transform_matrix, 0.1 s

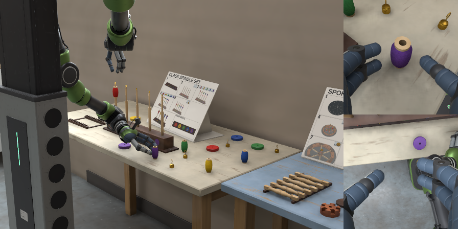R 515 324 347, 1 -8 -100, -9 -99 7, 41, tips 0 -30 146, 12 28 147, -12 29 147. L 451 31 40, 42 -73 -53, -86 -50 0, 48, tips 0 33 145, 12 -32 147, -12 -32 147. Base. Camera -931 -1408 740, 70 66 -26, 69 -73 0
right matrix: 0.996 -0.090 0.014 0.515 -0.089 -0.993 -0.076 0.324 0.021 0.074 -0.997 0.347; gripper: 0.041; thumb: 0.000 -0.030 0.146; index: 0.012 0.028 0.147; middle: -0.012 0.029 0.147
left matrix: 0.268 -0.865 0.425 0.451 -0.458 -0.502 -0.734 0.031 0.848 0.002 -0.531 0.040; gripper: 0.048; thumb: 0.000 0.033 0.145; index: 0.012 -0.032 0.147; middle: -0.012 -0.032 0.147
base: 0.000 0.000 0.000

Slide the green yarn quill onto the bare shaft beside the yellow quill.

right thumb: 0.000 -0.029 0.146; index: 0.012 0.029 0.147
left matrix: 0.267 -0.864 0.426 0.444 -0.457 -0.503 -0.733 0.043 0.848 0.001 -0.530 0.053; thumb: 0.000 0.032 0.146; middle: -0.012 -0.032 0.146
